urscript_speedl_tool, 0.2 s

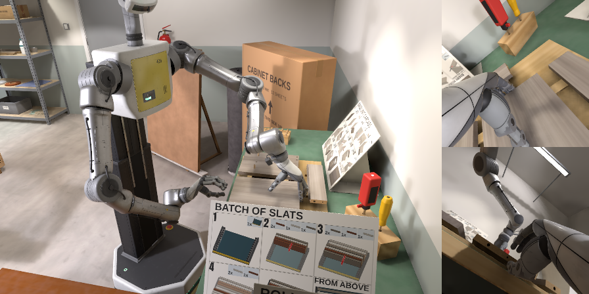R -15 746 1074, 96 20 -21, 20 -98 -5, 28, tips 16 31 133, 24 74 135, 6 76 135, -12 77 131. L 232 727 1010, -20 98 4, -96 -21 21, 104, tips 9 10 133, 25 -113 135, 7 -113 135, -11 -113 131. Base. Camera 1509, -1 45 89, 100 3 0

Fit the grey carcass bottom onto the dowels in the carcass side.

speedl(in_tool([0.000, 0.001, 0.013, 0.00, 0.00, 0.00]), a=5) # right
rq_move(169) # right
set_thumb([-0.003, -0.029, 0.005]) # right
set_index([0.005, 0.017, 0.005]) # right
set_middle([0.000, 0.008, 0.005]) # right
set_ring([0.000, 0.000, 0.000]) # right
speedl(in_tool([0.000, 0.087, 0.025, 0.00, 0.00, 0.00]), a=5) # left
rq_move(0) # left
set_thumb([0.000, 0.000, 0.000]) # left
set_index([0.000, 0.000, 0.000]) # left
set_middle([0.000, 0.000, 0.000]) # left
set_ring([0.000, 0.000, 0.000]) # left
set_base([0.000, 0.000, 0.00])
